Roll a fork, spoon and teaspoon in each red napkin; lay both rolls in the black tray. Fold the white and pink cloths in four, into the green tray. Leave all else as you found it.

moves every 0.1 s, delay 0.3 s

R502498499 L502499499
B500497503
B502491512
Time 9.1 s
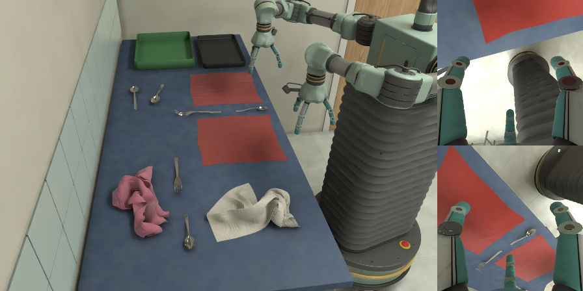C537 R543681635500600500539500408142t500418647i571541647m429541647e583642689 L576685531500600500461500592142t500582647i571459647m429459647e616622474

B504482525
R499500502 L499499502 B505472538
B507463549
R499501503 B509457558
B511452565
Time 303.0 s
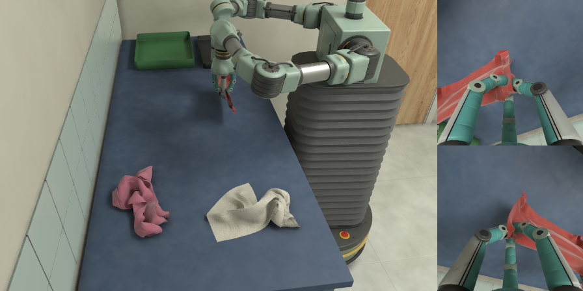C537 R500682634500600500505500400001t500496647i508507647m492506648e532639694 L501682573500600501503501400002t500505646i511494645m495493648e536635513

B500499500
B501498499
B501496498
B501494497
B502493497
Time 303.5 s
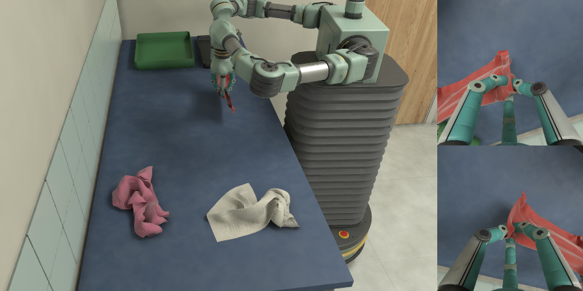C537 R500682635500600500504500400001t500496647i508507647m492506648e532639696 L501682574500600501503501400002t500505646i511494645m495493648e535635514

B503492497
B503491496
B502491496
B502490496
B503490496
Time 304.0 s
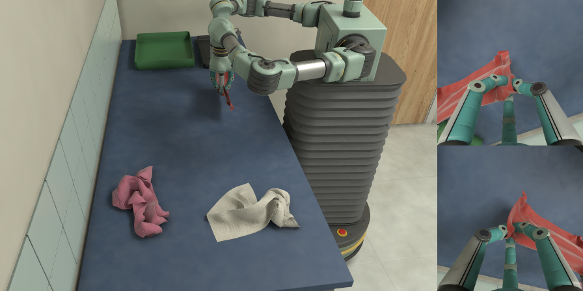C537 R499682640500600500503500400001t500496647i508507647m492506648e532639699 L499682579500600501502501400002t500505646i511494645m495493648e533635517

B503490496
B503491496
B502491496
B502492496
B502493497
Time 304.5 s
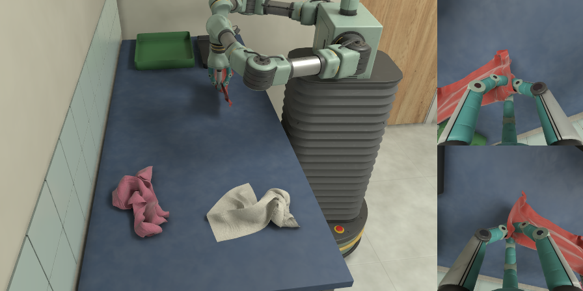C537 R498682648500600500502500400001t500496647i508507647m492506648e532639707 L497682587500600501500501400002t500505646i511494645m495493648e530635525

B502494498
B501496498
B501497499
hold
hold
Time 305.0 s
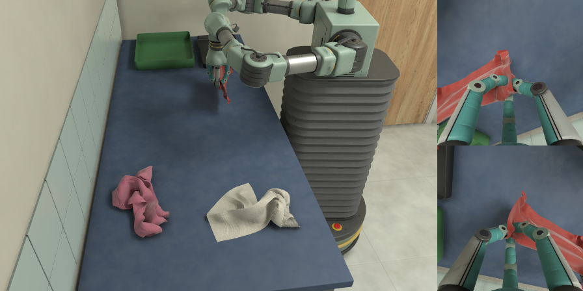C537 R497682652500600500501500400001t500496647i508507647m492506648e532639711 L496682592500600501499501400002t500505646i511494645m495493648e528635529

B500499499
B501497498
B501495497
B502493497
B502492497
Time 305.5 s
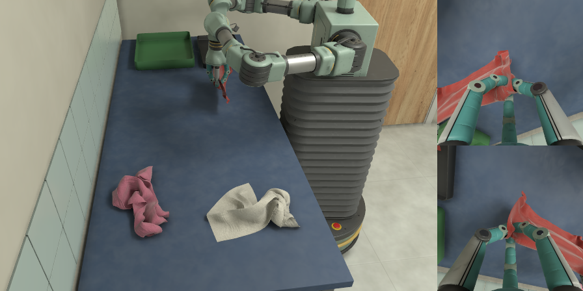C537 R497682653500600500500500400001t500496647i508507647m492506648e532639713 L496682592500600501499501400002t500505646i511494645m495493648e528635531

B502492497
B502491496
B503490496
B503490496
B503491496
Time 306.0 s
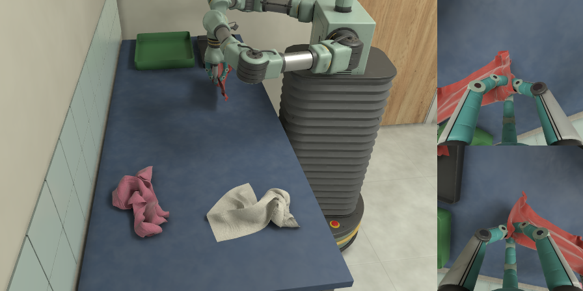C537 R497682659500600500499500400001t500496647i508507647m492506648e532639717 L495682598500600501498501400002t500505646i511494645m495493648e526635535

B503491496
B502491496
B502491496
B502492496
B502494497
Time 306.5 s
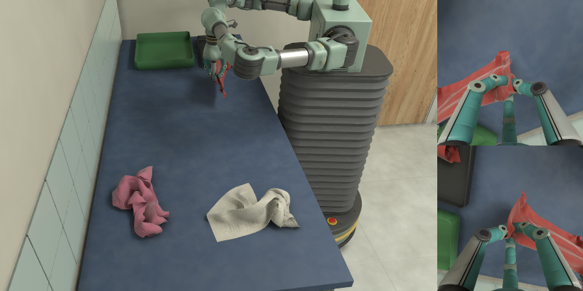C537 R496682666500600500498500400001t500496647i508507647m492506648e532639724 L493682605500600501496501400001t500505646i511494645m495493648e523635542

B501495498
B501496499
hold
hold
B500499499
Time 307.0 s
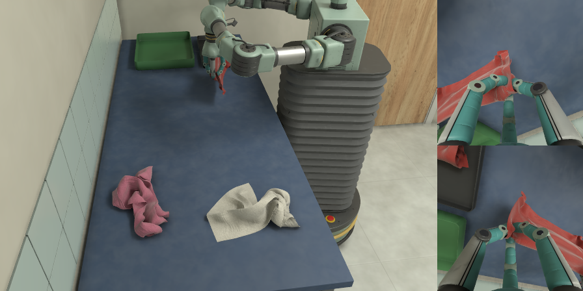C537 R496682671500600500497500400001t500496647i508508647m492506648e533639729 L492682611500600501495501400001t500505646i511494645m495493648e521635547

B501497498
B501496498
B502495498
B502493497
B502492497
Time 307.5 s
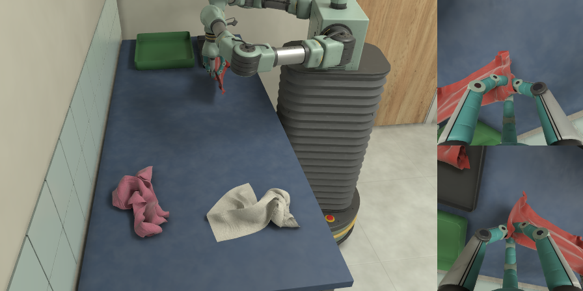C537 R496682673500600500496500400001t500496647i508508647m492506648e533639731 L492682612500600501495501400001t500505646i511494645m495493648e521635549

B502491496
B503490496
B503490496
B503490496
B503490495
